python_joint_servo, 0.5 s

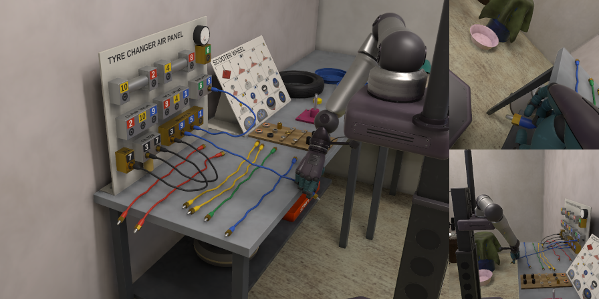R joints 72 93 31 115 -62 17 -93, 264 -13 775, 7 1 -100, -8 100 0, 11, tips 18 29 106, 18 66 108, 7 44 74, -10 40 66, -21 39 60. Torso joints 847. Base. Camera -173 1310 1616, 44 -78 -45, -87 -50 1
arm.servo_j([1.253, 1.618, 0.545, 2.016, -1.089, 0.299, -1.621])
arm.gripper.move(0.011)
arm.move_thumb(0.018, 0.029, 0.106)
arm.move_index(0.018, 0.066, 0.108)
arm.move_middle(0.007, 0.044, 0.074)
arm.move_ring(-0.010, 0.040, 0.066)
arm.move_little(-0.021, 0.039, 0.060)
torso.move(0.847)
base.move(0.000, 0.000, 0.000)

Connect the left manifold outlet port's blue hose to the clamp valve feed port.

arm.servo_j([1.253, 1.617, 0.545, 2.016, -1.089, 0.298, -1.621])
arm.gripper.move(0.003)
arm.move_thumb(0.018, 0.034, 0.106)
arm.move_index(0.018, 0.058, 0.108)
